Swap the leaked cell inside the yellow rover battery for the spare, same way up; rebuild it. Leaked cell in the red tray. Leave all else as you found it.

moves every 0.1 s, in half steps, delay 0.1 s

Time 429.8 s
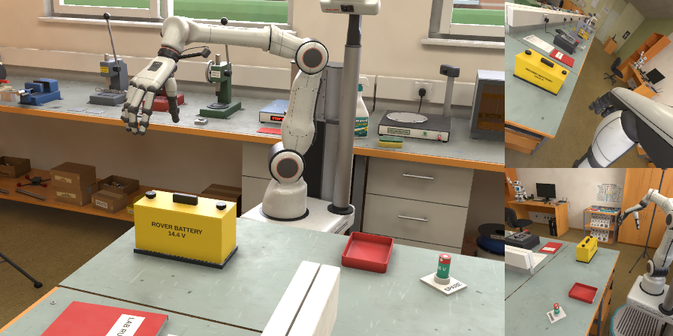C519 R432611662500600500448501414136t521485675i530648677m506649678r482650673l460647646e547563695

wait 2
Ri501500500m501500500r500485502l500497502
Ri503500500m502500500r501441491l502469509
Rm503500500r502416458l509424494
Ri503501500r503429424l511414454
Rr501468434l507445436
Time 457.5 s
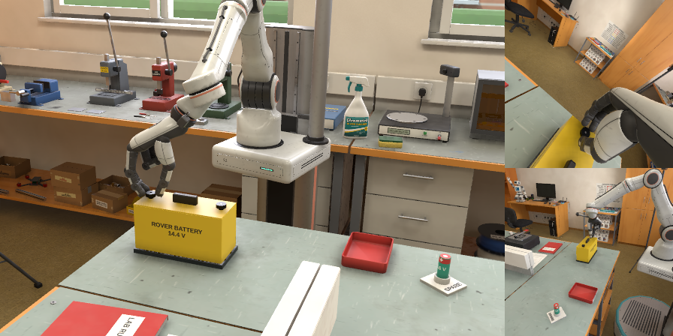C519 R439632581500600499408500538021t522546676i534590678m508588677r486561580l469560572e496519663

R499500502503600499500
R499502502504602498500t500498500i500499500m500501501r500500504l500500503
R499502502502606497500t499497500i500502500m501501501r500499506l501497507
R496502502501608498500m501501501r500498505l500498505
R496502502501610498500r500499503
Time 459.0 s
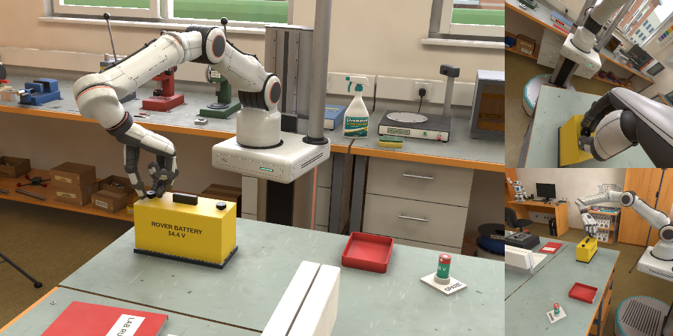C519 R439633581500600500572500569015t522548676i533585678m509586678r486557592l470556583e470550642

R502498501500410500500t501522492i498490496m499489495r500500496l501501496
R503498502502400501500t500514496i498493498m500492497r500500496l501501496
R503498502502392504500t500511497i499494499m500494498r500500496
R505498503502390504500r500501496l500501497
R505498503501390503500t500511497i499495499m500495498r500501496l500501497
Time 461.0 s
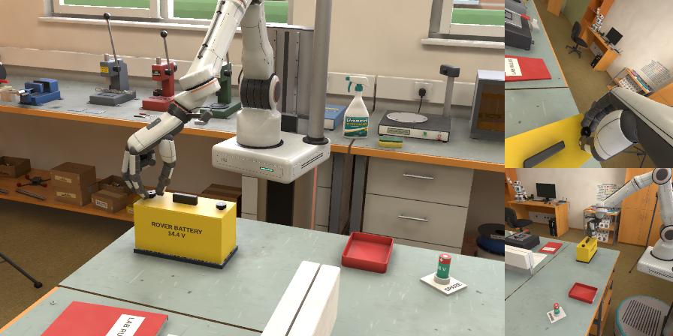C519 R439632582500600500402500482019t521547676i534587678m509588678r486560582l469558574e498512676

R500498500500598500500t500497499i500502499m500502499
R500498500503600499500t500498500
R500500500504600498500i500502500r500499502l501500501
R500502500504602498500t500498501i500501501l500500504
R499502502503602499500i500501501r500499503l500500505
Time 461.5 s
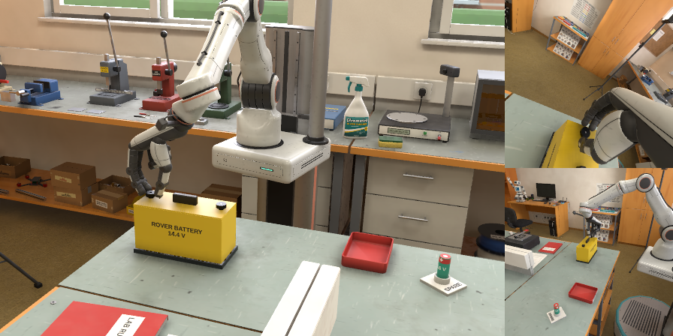C519 R439632581500600499427500569025t521544676i534590678m509590677r486559584l469558576e493526654

R499502502501604498500r500496505l500500505
R496500502501608498500t500499500r500496506l500500502
R496502502500610496500l500500502
R498504503500610496500r500500503l500500502
R498502503499610497500t500499500i500501500m500502500r500501502
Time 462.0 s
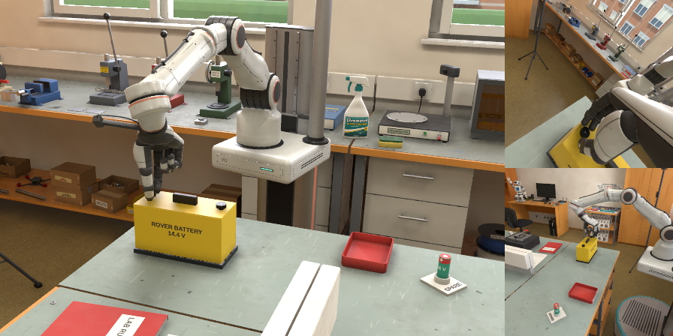C519 R439632581499600500519500598026t521543676i534590678m509590677r486555590l468558581e479547640

R498502503499602497500r500502503l502498503
R497500505498590496500
R498500503497574498500l501499501
R498498503497558498500l500499501
R501498503497538498500
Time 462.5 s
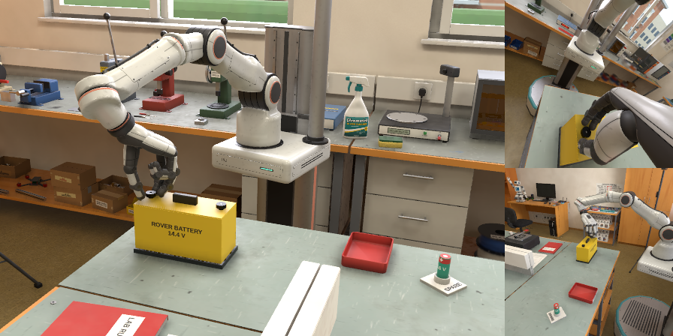C519 R439633581499600501583500556028t521542676i534591678m509592677r486557593l470556584e468550644

Rt501499500i500501500
hold
R501498503498500499500
hold
Rt500504500i500495500m500496500
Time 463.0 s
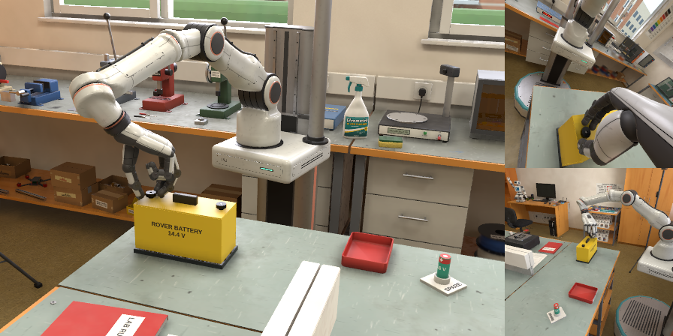C519 R439633581500600500587500550029t522541676i534591678m509592677r486557593l470555585e468548645

hold
Rt500504500i500495500m500496500
Rt500503500i500497500m500496500
Rt500504499i499497499m500498499l500500499
Rt501517495i498491497m500493497r500501497l500501497
Rt503530489i497485495m499487494r500500496l501501496
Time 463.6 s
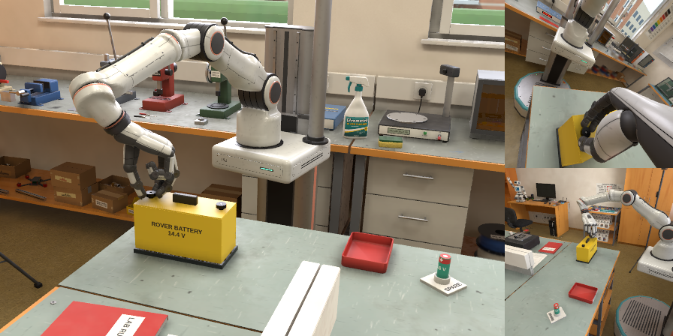C519 R439633581500600500587500550017t522547676i533585678m509587677r486557593l470556584e468548645

Rt503528490i498486495r500500496l501501496
R502498501500488500500t501520493i498489496m499490496r499500496l501501496
R502498501500470500500t501518494i498490497m500492497r499500496l501501497
R502498501500446500500t501517494i498491497m500493497r500501496l501501497
R502498501500426500500t501514496i499492498m500495498r500501496l500501497
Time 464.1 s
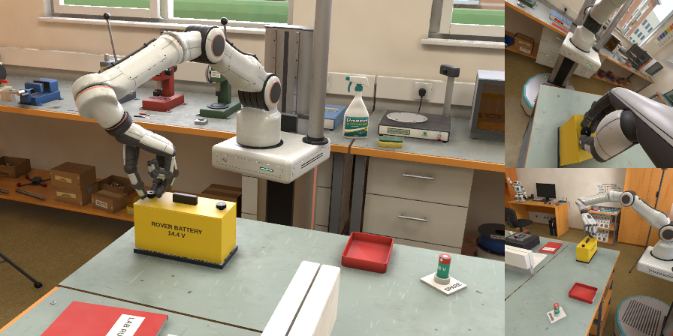C519 R439633581501600499573500568015t521549676i533584678m508585677r486557586l470557578e470550643

R502498501501412503500t502517495i499490497m500493498r500501496l500501497
R503498502501398503500i498490497m500492497r500501496l500501497
R503498502501392503500m500493497l500501497
R503498502502388504500t501515495i498492497m500494497r499501497
R503498502502390504500t501514496m500495498r499502498
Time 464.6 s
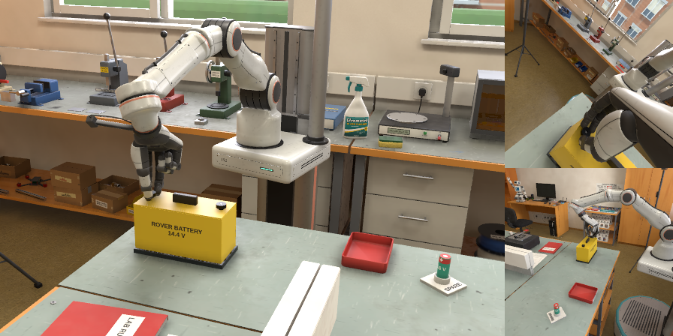C519 R439633581501600499488501599015t522548676i534584678m508585677r486559581l469559573e483541643

R503498502501392503500t501513496i499493498
R503498502501394503500t501514496r500502499
R503498502501396503500
R502498504499398502500
R502498504497400501500
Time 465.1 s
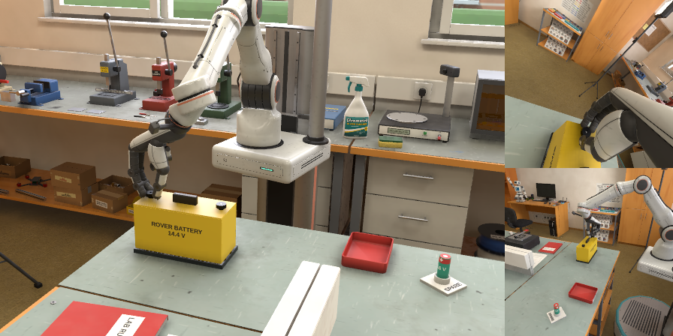C519 R439633581501600501410500544015t521548676i534584678m508585677r486561579l469559573e495521660

R504498505497404501500t502512496m500496498
R504498505497404501500
R502498504497404501500t502511497
R502498504497416501500t502512496m500495498
R502498504497438501500t502514496i498492497m500494498
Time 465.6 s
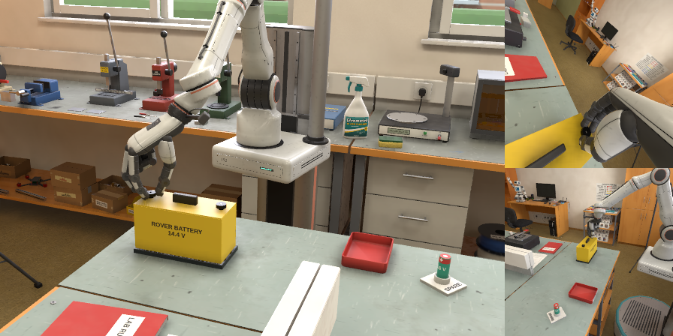C519 R439633582500600502409501459015t521549676i534584678m508586677r486561579l469559573e497511680

R502496504496474500500t501506498i499496499m500497499
R502496504496516500500t500499500i500499500m500500499
R502496501498554499500i500501500m500501500
R503496499500580500500t500498500i500501500m500501500
R503498499500594500500t500497500i500502499m500502500
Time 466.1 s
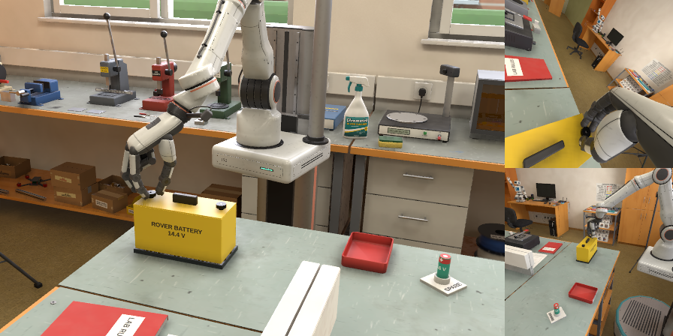C519 R439632582500600500402500480019t521547676i534587678m508587677r486561579l469559573e498512677

R500498500502598501500m500502500
R500500500503596499500i499501499
R501500498503598499500i500503500r500499502l500499502
R500502500504600498500t500499501i500503501r500498506l501497504
R500502500502602497500t500498501m500501501r500498505l501496505
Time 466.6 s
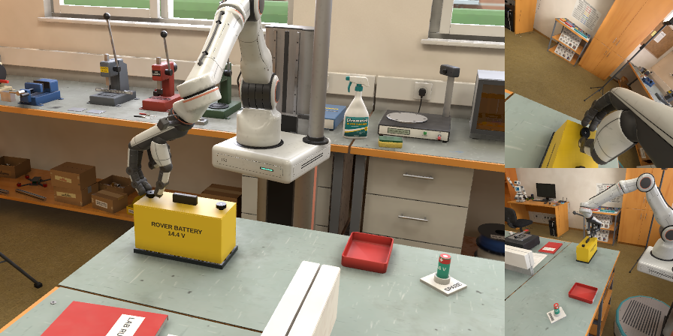C519 R439632581499600500426500567024t521544676i534590678m508589677r486559582l469558574e493526655

R499502502501604498500r500498509l500499505
R496502502501606498500l500499504
R496502502501608498500r500499506l501500503
R496502502499610497500r500500503l501500502
R498504503498608496500r500500503l501500502
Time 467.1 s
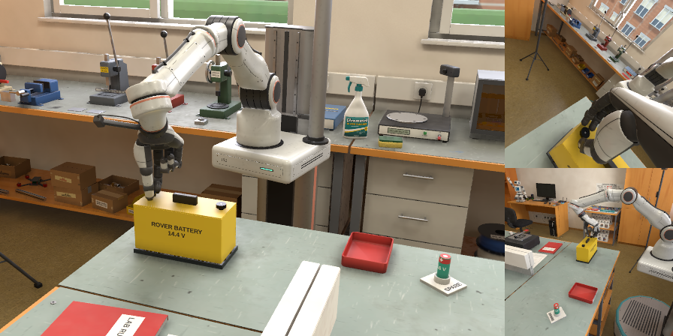C519 R439632581498600500518500598026t521543676i534591678m508590678r486557592l470556581e479546640

R496502502498600496500l500500503
R498500503498592496500
R498500503498578496500t500505500i499494500m500495500l500500502
R498500503497560498500t501511497i499493498m500494498r500500499l501500500
R500498504497528498500t500501500i500497500m501498500r499500500l501500501
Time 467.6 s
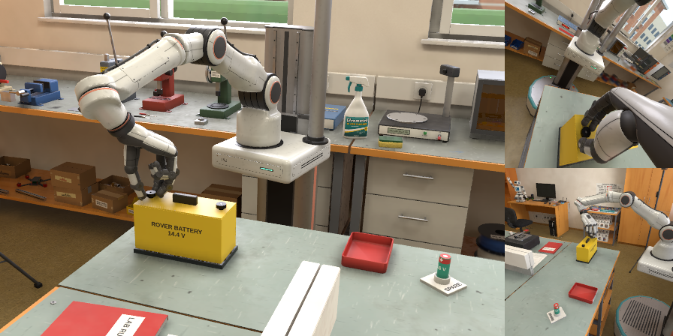C519 R439633581499600501583500556019t521547676i534587678m508587678r486557594l470556584e468549644

R501498503498488499500t501504499i500497499m500497499
R502498501498452499500t502517495i499491498m500491497r500500497l500500498
R502500501498428499500t504530489i497485494m499485493r500500496l501500496
R502498501500412500500t503528490i497486495m499487494r500500496
R503498502501400503500t502525492i498488496m499488495r500500496l501501496
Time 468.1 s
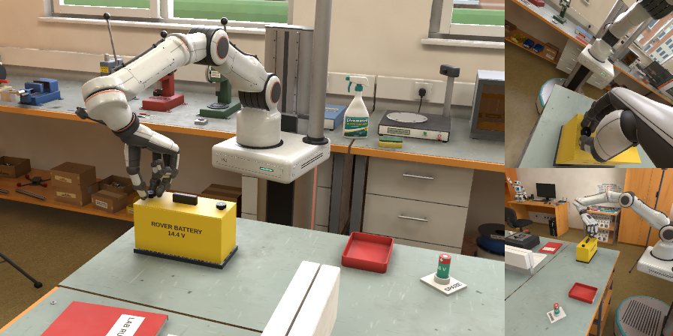C519 R439633581501600499549501587015t522549676i533584677m508585677r486557590l470556581e473550641

R504498500501392503500t502523492r500500496l501501496
R504498500502388504500t502522493i498489497m500490496r500501496
R503498502502390504500t501520493i498490497m500491496r500501496l500501497
R503498502501392503500t501517495i498492498m500493497r500501496l500501497
R502498504501394503500t501514496i498493498m500494498r500501496l500501497
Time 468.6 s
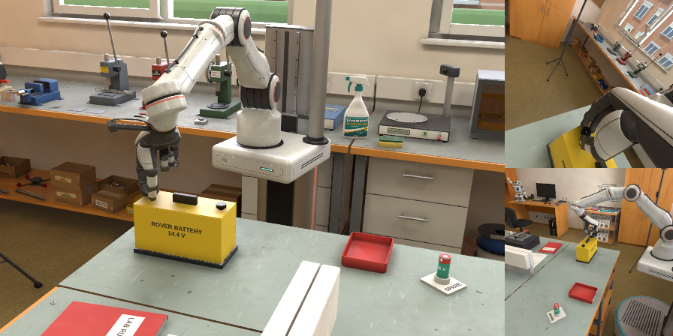C519 R439633581501600500451501587015t521549676i534584678m508585677r486558584l470558575e489533648

R502498504501398503500t501512497r500501497l500501497
R504498505499398502500t501511497i499495498m501495498r500501497
R504498505497400501500t501510497m501496498r499502498l500501499
R504498505497402501500t501509497l500501499
R502498504499404502500i499495499r499502499
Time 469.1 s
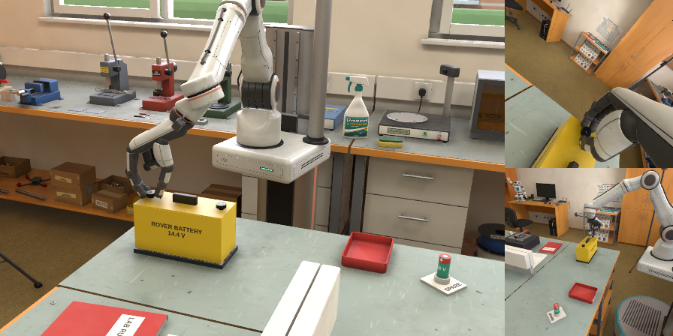C519 R439633581501600501401501510016t521548676i534585678m509586677r486560580l469559572e497516669

R502498504497404501500t501512497i499494498m500494498
R502496504496416500500t501517495i498491497m499491497
R502496504496436500500
Rt501508498i499496499m500495498
R501496503497512501500t501499500i500500501m501500500
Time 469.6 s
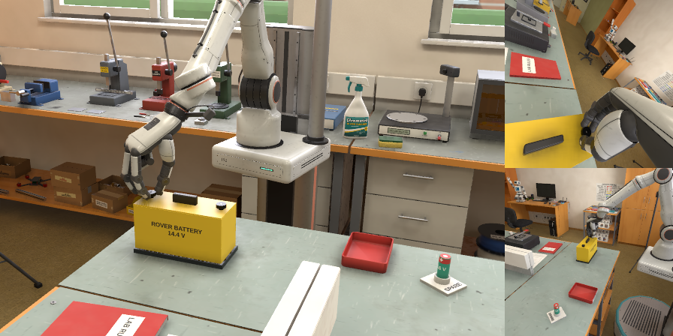C519 R439633582500600501415501448015t520549676i534585678m508586678r485561579l469560572e497510682

R502496501497550501500t501498500i500501500m501501500
R503496499498578499500t500498500i500501500m500501500
R503498499500594500500t500497500i500502499m500502499
R500498500502598501500i500502499m500502499
R500500500503598499500
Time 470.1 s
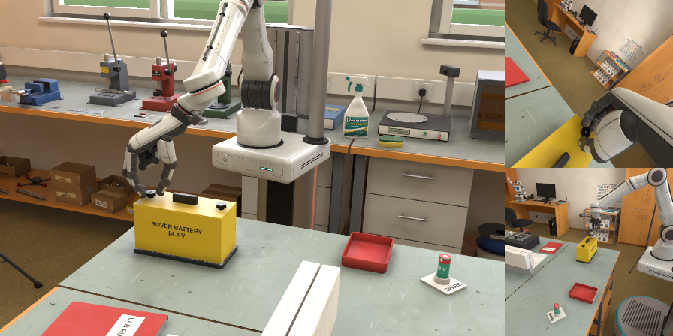C519 R439632582500600499401500515022t521545676i534588678m509589677r485561579l469560572e497516669

R501500498503598499500i500502500r500499502l500499502
R501502498501600498500t501499500r501498506l500498505
R500502500501602498500t501498501m500501501r501498505l501496506
R496502502502604497500i500501501r501498509l500499505
R497502501502608497500r500499506l500500505
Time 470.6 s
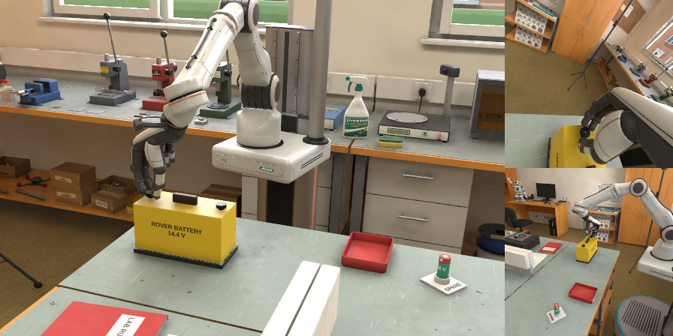C519 R439632581499600499455500589026t521543677i534590678m509591678r487558586l469556578e489533647

R496502502501610498500r499499506l501500504
R496502502499610497500l501500502
R498502503498610496500t500499500i499501500r500500503l501500502
R498502503499602497500m500501500r500500502l500500502
R497502505499592497500
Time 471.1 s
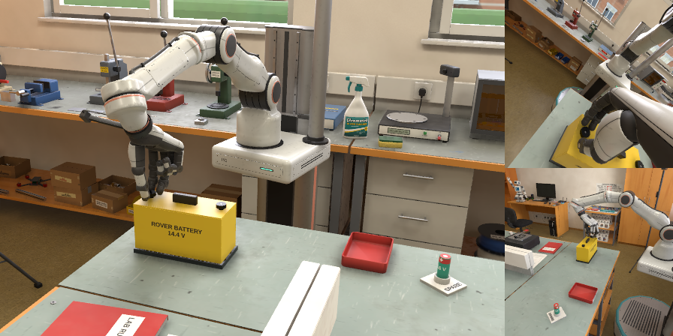C519 R439632581499600501552500585028t521542677i533591678m509591678r486557593l469557583e474551640

R498500503498578496500l501499501
R498498503497562498500l501499501
R498500503497542498500
R499498502497520498500
hold
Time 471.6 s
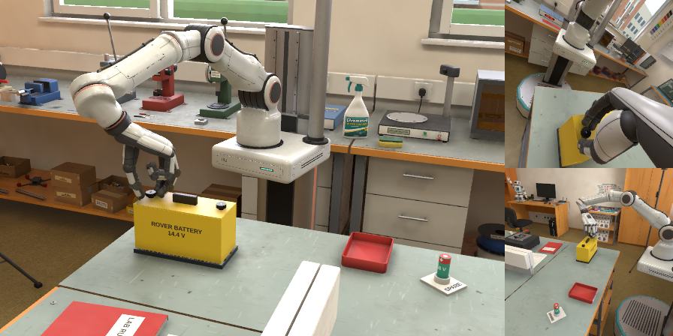C519 R439633581500600501586500550029t521542677i533591678m509592678r486557594l470556584e468549645

hold
hold
Rt500506500i500494500m500494500
hold
Rm500494500
Rt501515495i499492497m499493496r500500498l500500499
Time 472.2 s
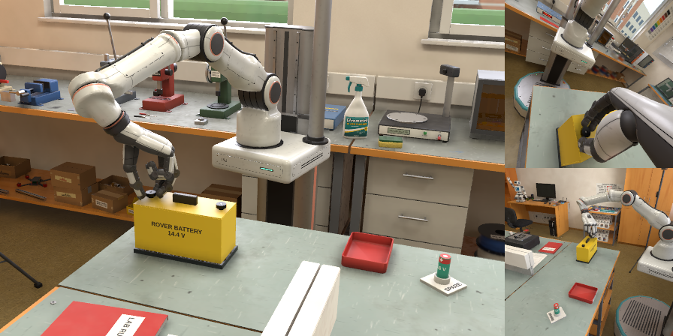C519 R439633581500600500586500550020t521546677i533587679m509587679r486557594l470556584e468548645

R501500503500492500500t503528489i498486494m499487493r500500496l501500496
R501500503500474500500t503526490m499488494r500500496l501501496
R501498503500452500500t502518494i499490497m500493497r500500496l502501496
R503496502502430501500t502521493i498488497m500491497r500500496l501501496
R503498502501414503500t502520493i498489497m500492497r500500496
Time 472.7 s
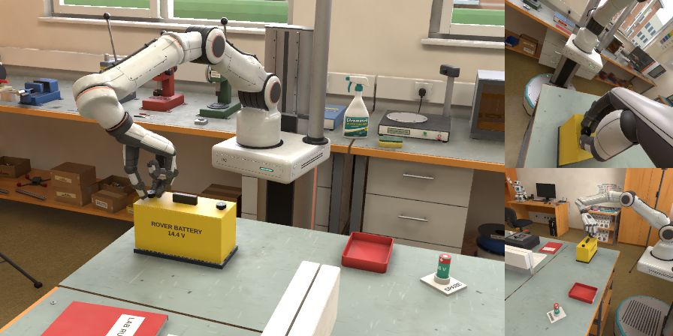C519 R438633581501600499570500571014t521549676i534585678m509585677r486557589l471557579e471551642

R503498502501402503500t502519494r500501496l500500497
R503498502501394503500t502516495i498491497m500493497r500501496l500501497
R503498502502390504500t502514496i498492498m500495498r500501496l500501497
R502498504502390504500t502512497i498493498r499501496l500501497
R502498504501394503500t501511497i499494498m500496499r499501497l500501498
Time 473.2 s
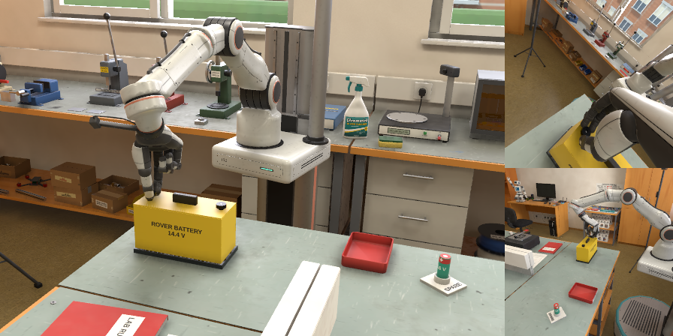C519 R439633581501600500481501598015t521549676i534585678m509585677r486558582l470558574e486538645

R502498504499396502500t501510497i499495498m500497499r499502498
R502498504499396502500t501509497m500498499l500501499
R502498504499400502500t501508498i499496499r500502499
R502498504498402503500t501509497i499495498r500502499
R502498504496404502500t502513496i499493498m500496498
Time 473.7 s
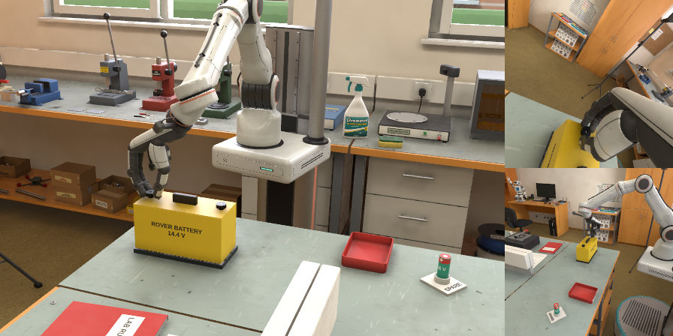C519 R439633581501600501408500539016t521548676i534585678m509585677r486560580l469559572e496519664

R502498504497404501500t502514496i499492498m500495499
R502496504497404501500t502517495i498491497m500494498
R502496504496414500500t502518495i498490497m500493498
R502496504496434500500t502516495i498491497
R501496503496468500500t501509498i499495499m500496499
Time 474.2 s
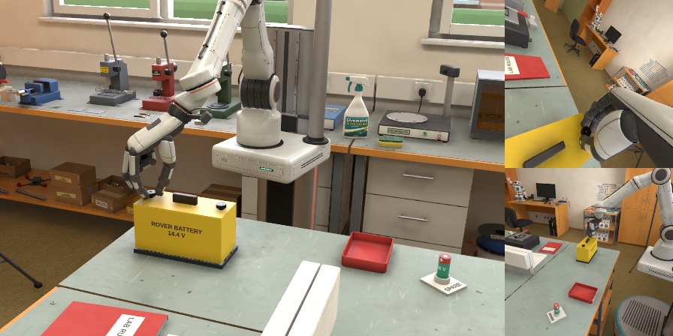C519 R439633582500600502411501455015t521549676i534585678m509585677r486561579l469559572e497510682

R502496501497510498500t500501500i500499500m500499500
R503496499498548499500t500499500i500501500m500501500
R503498499498576499500t501498499i500501499m500501499
R503498499500592500500t501498499i500502499m500501499
R500498500502596501500t501497500i500502500m500502499
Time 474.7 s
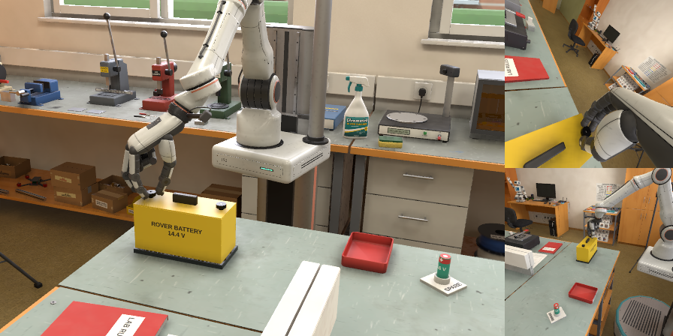C519 R439632582500600500401500486019t521547676i534588678m509588678r486561579l469559572e498513673

R500498500503598499500i500502500
R500500500501598498500
R500502500501600498500t500498500r500497504l500499502
R500504500503604499500r500497509l501497508
R499502502502606497500t500498501m500501501r500497509l501498505
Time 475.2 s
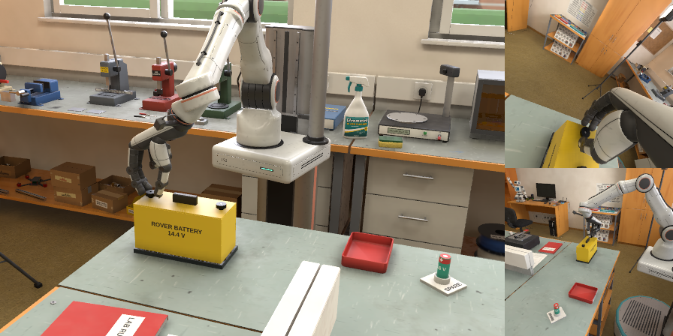C519 R439631581499600499429500571024t521544676i534590678m509590677r486559582l469559573e492529651

R499502502502608497500r500499504l501498508
R496502502501608498500i499501500r500500503l501499506
R496504502499610497500r500500503
R496504502498610496500
R498502503498602496500r500500503
